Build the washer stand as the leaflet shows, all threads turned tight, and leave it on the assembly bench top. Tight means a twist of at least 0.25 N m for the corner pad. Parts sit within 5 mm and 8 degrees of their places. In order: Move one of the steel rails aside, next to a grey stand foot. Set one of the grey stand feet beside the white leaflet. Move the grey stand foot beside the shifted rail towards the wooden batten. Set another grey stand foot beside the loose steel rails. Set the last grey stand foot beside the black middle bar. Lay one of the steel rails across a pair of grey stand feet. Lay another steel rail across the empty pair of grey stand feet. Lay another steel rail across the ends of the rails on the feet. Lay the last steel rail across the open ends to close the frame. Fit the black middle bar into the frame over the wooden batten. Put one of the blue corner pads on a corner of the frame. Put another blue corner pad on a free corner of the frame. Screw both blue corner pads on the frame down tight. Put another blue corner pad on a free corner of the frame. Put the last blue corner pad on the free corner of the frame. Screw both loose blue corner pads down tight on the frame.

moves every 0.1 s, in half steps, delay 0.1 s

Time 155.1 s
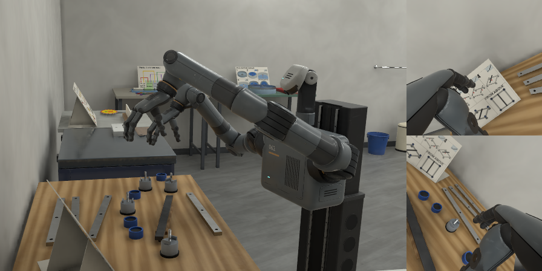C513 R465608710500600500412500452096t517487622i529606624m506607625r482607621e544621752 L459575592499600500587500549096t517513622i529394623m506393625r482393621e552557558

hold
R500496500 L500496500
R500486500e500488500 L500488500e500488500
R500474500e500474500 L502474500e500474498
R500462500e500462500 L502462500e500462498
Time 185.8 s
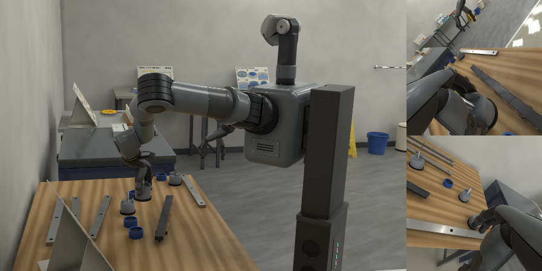C513 R516635754501600502403500524076t517501623i528593625m506593624r483593621e628583734 L450636637499600500477500403047t517485624i526421625m506421625r485428621e471539547

L500500502
R502498500
hold
hold
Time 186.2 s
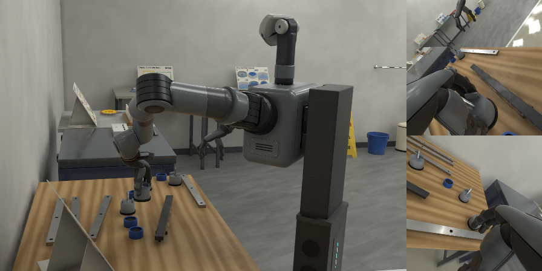C513 R515636754501600501403501524076t517501623i528593625m506593624r483593621e627583734 L449636638499600500478500403047t517485624i526421625m506421625r485428621e471539547

L492506490500488500500 B500500500
L481514477500474500500
L475522461500462500500
L469526451500454500500
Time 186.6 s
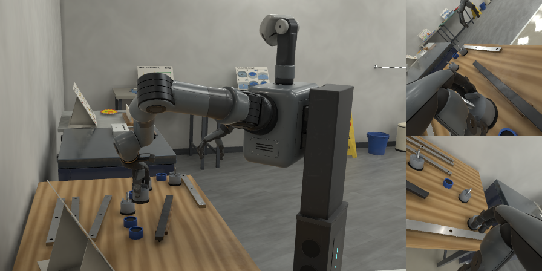C513 R515636754501600501403501524076t517501623i528593625m506593624r483593621e627582734 L447638635499600500487500401047t517485624i526421625m506421625r485428621e472538545

L469526451500452500500
L473524458500454500500
L477524461502456500500
L473526460502454500500
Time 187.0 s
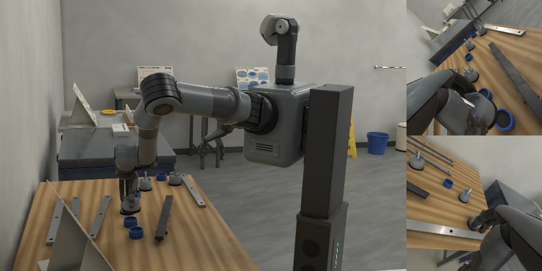C513 R515636754501600502403501524076t517501623i528593625m506593624r483593621e627582734 L441643625499600499521500402047t517485624i526421625m506421625r485428621e475539540

L468530453500448500500
L467532451500442500500
L468534453501436502500
L469536457501436502500
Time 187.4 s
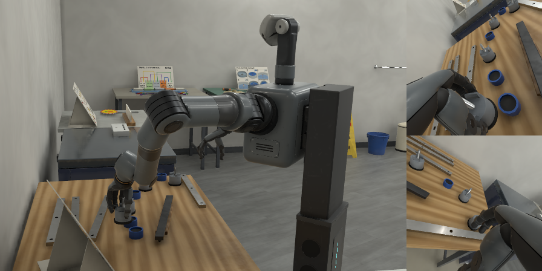C513 R515636754501600501403501524076t517501623i528593625m506593624r483593621e627582734 L435650616500600499555499417047t517485624i526421625m506421625r485428621e480549531

L471546460500454500500
L474554463500474500500
L482550473
L489542485
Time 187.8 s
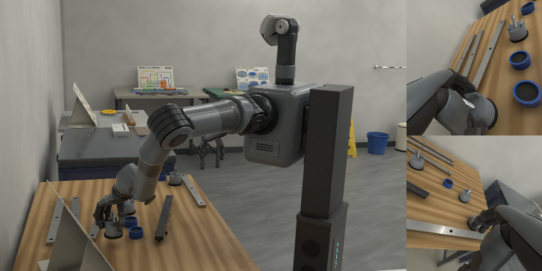C513 R515636754501600501403501524076t517501623i528593625m506593624r483593621e627582734 L428660607499600499580500440047t517485624i526421625m506421625r485428621e482558529

L497522495500500500500
L500506498
hold
hold
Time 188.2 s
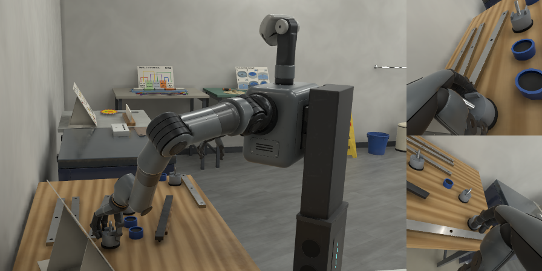C513 R515636754501600502403501524076t517501623i528593625m506593624r483593621e627582734 L427666605499600499581500441047t517485624i526421625m506421625r485428621e482562530

hold
L498504500
L498510500t503484498i499509499m500506499
L499508498500502498500
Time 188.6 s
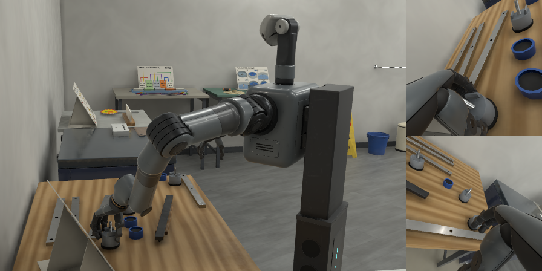C513 R515636754501600502403501524076t517501623i528593625m506593624r483593621e627582734 L427667605499600499581500441047t517485624i526421625m506421625r485428621e482563530

hold
L500498500500500500500
hold
hold
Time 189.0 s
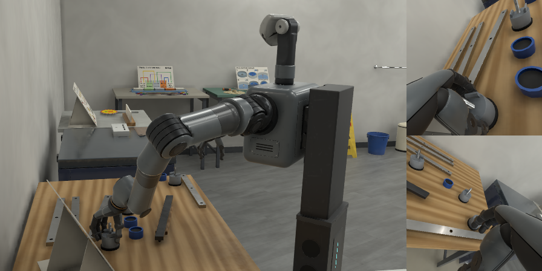C513 R515636754501600502403501524076t517501623i528593625m506593624r483593621e627582734 L427667604500600499580500441047t518485624i526421625m506422625r485428621e481563530

hold
L502500500t500492499i500505499m500503499
Lt499500500i500501500m500501500
Lt500501500i500499500m500499500r500499500
Lt500502500i500498500m500498500r500498500
Lt501502500i500498500m500497500r500497500
Lt500502500i500497500m500497500r500496500
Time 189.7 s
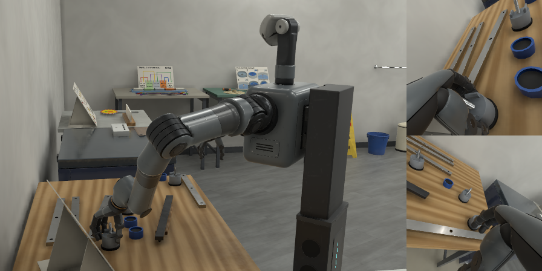C513 R515636754501600502403501524076t517501623i528593625m506593624r483593621e627582734 L427667605500600499581500441051t518487624i527419625m506420625r485427621e481563530

Lt500508500i501492500m500492500r499487500
Lt499508500r499486500
Li500495500
Lt499502500
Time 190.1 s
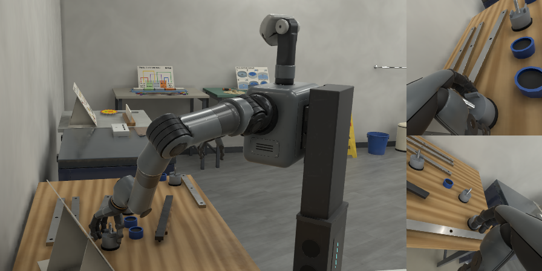C513 R515636754501600502403501524076t517501623i528593625m506593624r483593621e627582734 L427667605500600499580500441064t518493624i527412625m506413625r484416621e481563530

Lr500498500
hold
hold
R481506510500508500500 L500480500
R458512520500520500500 L500454500
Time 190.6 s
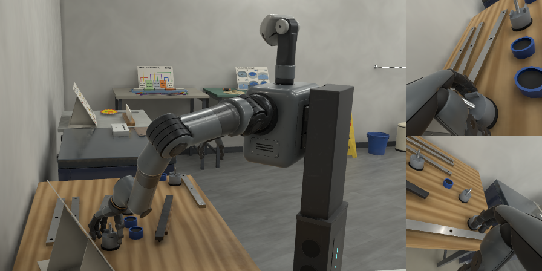C513 R514636755501600501403501526076t517501623i528593625m506593624r483593621e626584734 L427666605500600499580500441068t517496624i527411625m506411625r484411621e482562530

R427520536500532500500 L499424504
R406526545500540500500 L502406507500502500500
R393530550502546500500 L505400514500512500500
R389532551502552500500 L507402520500522500500
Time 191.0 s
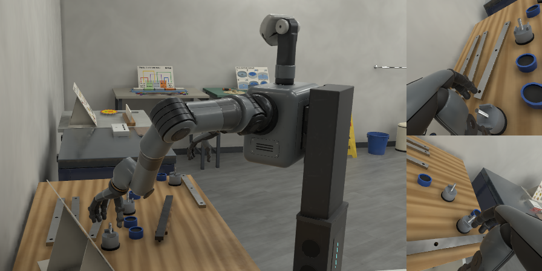C513 R499641763502600500412501548076t517501623i528593625m506593624r483593621e612593735 L427650606499600499580500439068t517496624i527411625m506411625r484411621e484552528

R393532548501554502500 L511426523500528500500
R403532544501550502500 L511452521500526500500
R428532532502532500500 L505478512500516500500
R454528519
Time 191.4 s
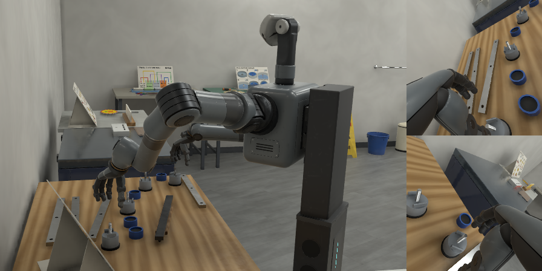C513 R477648772501600500435501576076t517501623i528593625m506593624r483593621e584603732 L429636610499600500567501426068t517496624i527411625m506411625r484411621e487543527

R479516511 L502500500
hold
R502500500 L502498500
hold
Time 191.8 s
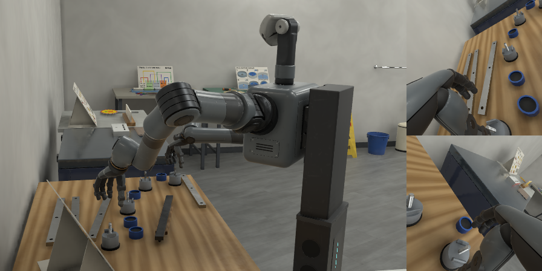C513 R473650774501600500436501577076t517501623i528593625m506593624r483593621e576603730 L429635610499600500567501425068t517496624i527411625m506411625r484411621e487542527

hold
hold
hold
R502520500
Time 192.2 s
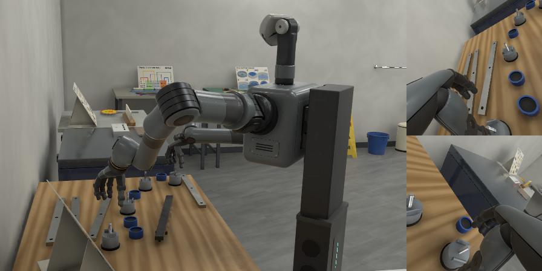C513 R473651774501600501436500577076t517501623i528593625m506593624r483593621e576603730 L429635610499600500567501425068t517496624i527411625m506411625r484411621e487542527

R501542502
R500558502
R500558502502500500500t500505500i500496500m500497500r500498500
R500556500t500507500i499494500m500495500r500496500
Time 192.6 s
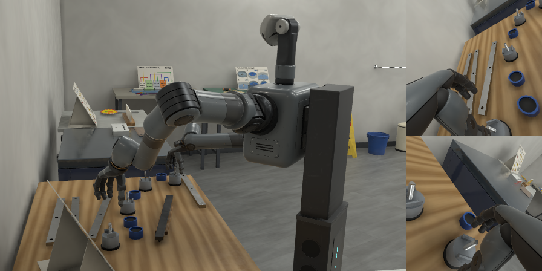C513 R473660774501600501436500577075t517501623i528593625m506593624r483593621e575605728 L429635611499600500567501425068t517496624i527411625m506411625r484411621e487542527

R502546500m500495500
R500528498i500496500m500495500r500496500
Rt500506500i500497500m500499500r500495500
Rt500501500i500498500m500498500r500499500
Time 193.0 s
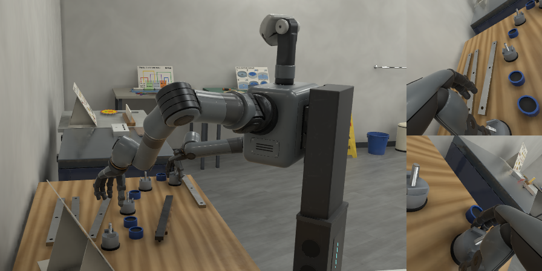C513 R473668774501600501436500577062t517508623i527586625m506587624r484588621e573607726 L429635610499600500567501425068t517496624i527411625m506411625r484411621e487542527

Rt500503500i500497500m500497500r500498500
Rt500505500i499495500m500492500r501494500
Ri499495500m500490500r501489500
Rt500505500i500495500m500495500
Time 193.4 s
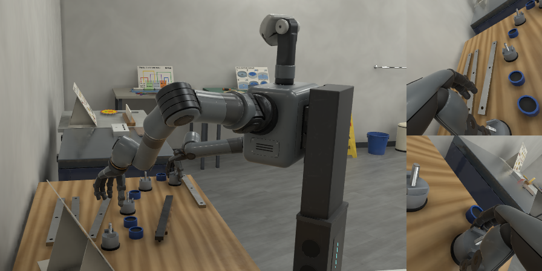C513 R473668774501600501436500577054t517512623i527582625m506582625r484584621e573607726 L429635610499600500567501425068t517496624i527411625m506411625r484411621e487542527

Rt500499500i500495500m500496500
Rt500500501i500499500m500499500r500497500
Rt501512499i500494499m500496499r500497500
Rt502527496i499489499m500494499
Rt503535492i499483497m500491498
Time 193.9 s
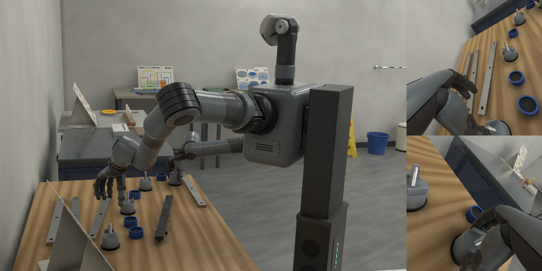C513 R473668774501600501436500577050t517512624i526579625m506578625r485575621e573607726 L429635610499600500567501425068t517496624i527411625m506411625r484411621e487542527

Rt502530493i499484498
Ri499483497m500488497r500498500
Rt503524495i499484498m500489498
Rt503521496i499486498
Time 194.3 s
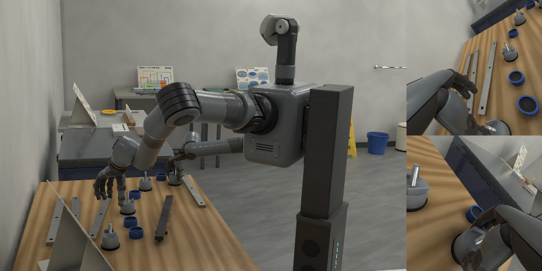C513 R473668774501600501436500577047t516516624i526579625m506579625r485573621e573607726 L429635610499600500567501425068t517496624i527411625m506411625r484411621e487542527

R502496500t502518497i499488498m500491498e502494507
R503480495t502516498i499490499m500493499
R504462484t502514498i499491499
R512454460500486500500
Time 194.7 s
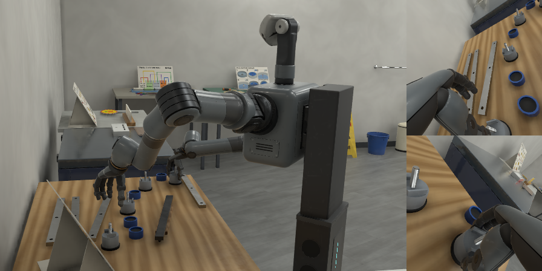C513 R474664773501600501436500577048t516515624i526579625m506579625r485572621e576606727 L429635611499600500567501425068t517496624i527411625m506411625r484411621e487542527

R522454435500470500500t501514498i499492499
R529466415500450500500
R533478401498434500500t501515498i499491499
R538492390498428500500e570476524
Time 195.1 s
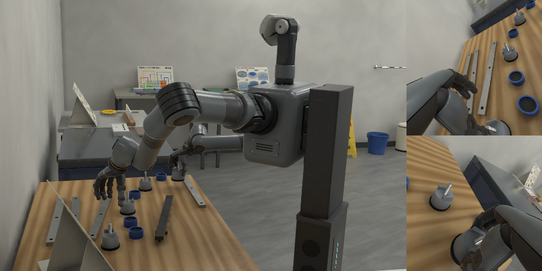C513 R478657759501600502418499557048t517514624i526579625m506578625r485572621e585606729 L429635610499600500567501425068t517496624i527411625m506411625r484411621e487542527

R537498384498428500500
R541500378498428500500
R540498380498430501500
R540500380498432500500
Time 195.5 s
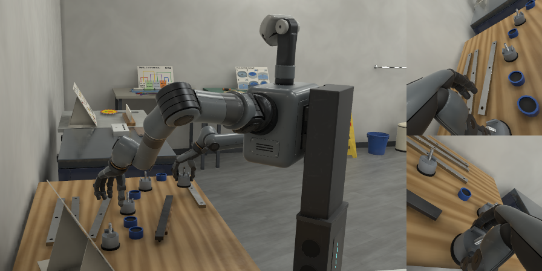C513 R487657731500600502400500502048t517514624i526579625m506578625r485572621e600599734 L429635611499600500567501425068t517496624i527411625m506411625r484411621e487542527

R538500380498432500500
R538498382498432500500
R538498382498430500500
R540498382498430500500
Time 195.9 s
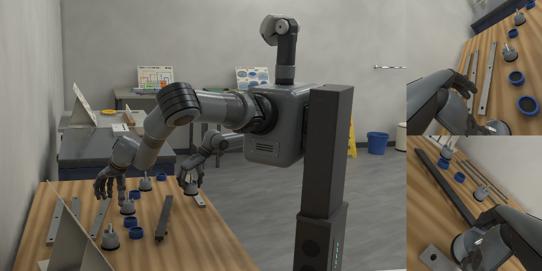C513 R494657709500600502409500460048t517514624i526579625m506578625r485572621e602595737 L429635611499600500567501425068t517496624i527411625m506411625r484411621e487542527

R538498380498430500500
R538498380498432500500
R538498380500432500500
R538500382500430500500
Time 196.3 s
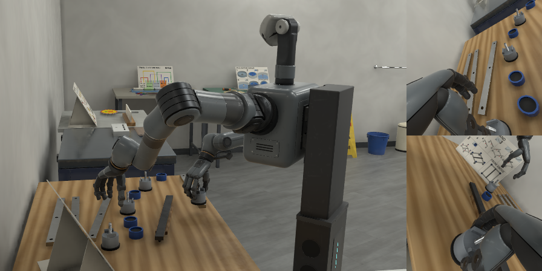C513 R502657684499600502440501420048t517514624i526579625m506578625r485572621e596594738 L429635610499600500567501425068t517496624i527411625m506411625r484411621e487542527

R540500382498430500500
R536504389498428500500
R534508395500428500500
R528518410500442500500
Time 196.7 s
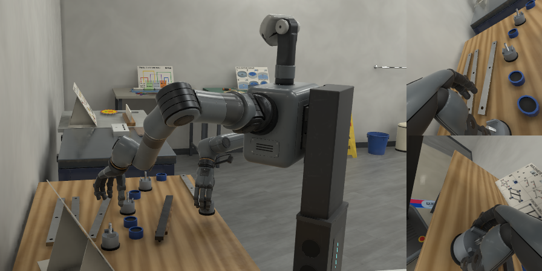C513 R509658659499600501489501401048t517514624i526579625m506578625r485572621e583598736 L429635610499600500567501425068t517496624i527411625m506411625r484411621e487542527

R525528426500460500500
R516536450498478500500
R509536473
R504524491
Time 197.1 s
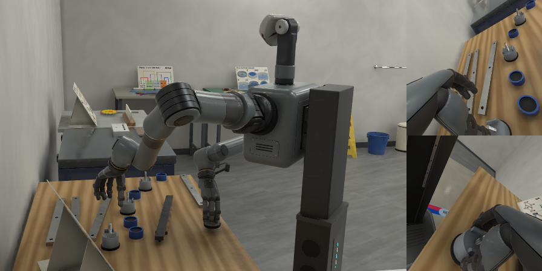C513 R513665645499600501515501401048t517514624i526579625m506578625r485572621e571603729 L429635610499600500567501426068t517496624i527411625m506411625r484411621e487542527

hold
R500498500
hold
hold
R502504499502498500500
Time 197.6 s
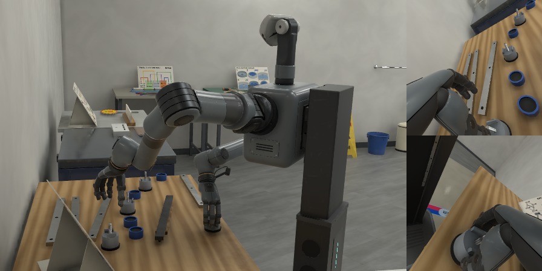C513 R514667645499600501514501401048t517514624i526579625m506578625r485572621e571604728 L429635610499600500567501425068t517496624i527411625m506411625r484411621e487542527

R504510499502496500500
R502508499
R500502500500498500500
hold
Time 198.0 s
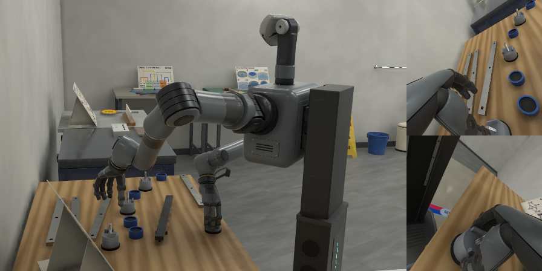C513 R514668645499600502517502401048t517514624i526579625m506578625r485572621e571605727 L429635610499600500567501425068t517496624i527411625m506411625r484411621e487542527

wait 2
R500500500t500508499i500495499m500496499
Rt500499500i500499500m500499500
Ri500501500m500501500r500501500
Rt500499500i500502500m500502500r500502500
Rt500499500i500503500m500503500r500503500
Rt500498500i500503500m500503500r500504500
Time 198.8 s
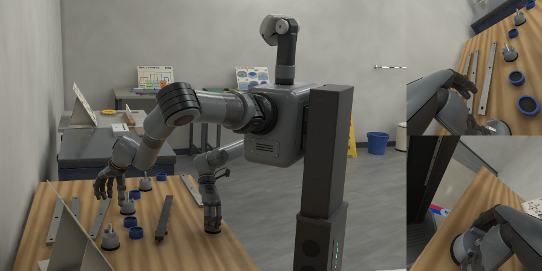C513 R514668645499600502517502401052t517512624i527580625m506580625r485573621e570605727 L429635610499600500567501425068t517496624i527411625m506411625r484411621e487542527

Rt500492500i501508500m500508500r499512500
Rm500508500r499513500
Rr499512500
Rt500498500m500503499
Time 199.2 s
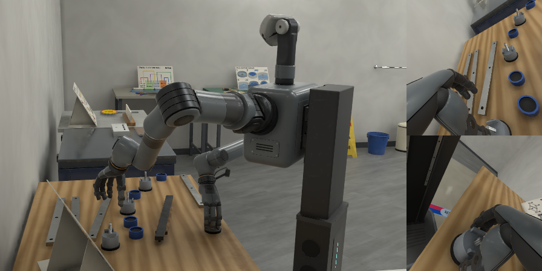C513 R514668645499600502517502401064t516506624i527587625m506586625r484583622e570605727 L429635610499600500567501425068t517496624i527411625m506411625r484411621e487542527

hold
hold
hold
R502478500 L499504520500492500500
R501454504 L499508545500482500500t500504500i500497500m500496500r500496500
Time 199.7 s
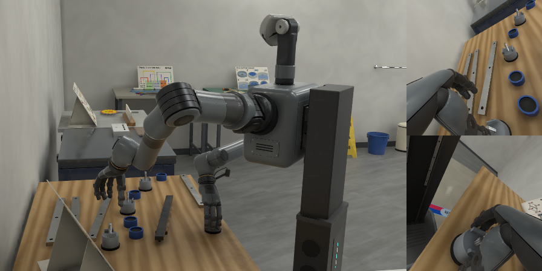C513 R514668645499600502517502401069t516504624i527589625m506589624r484589621e570604728 L429635611499600500567501426068t517496624i527411625m506411625r484411621e486543527

R500426516 L500512574500472500500i500496500e454540534
R500410533500504500500 L501516597500464500500m500496500e439552553
R503412556500522500500 L501518612500458502500
R501424579500544500500 L501518620500454502500
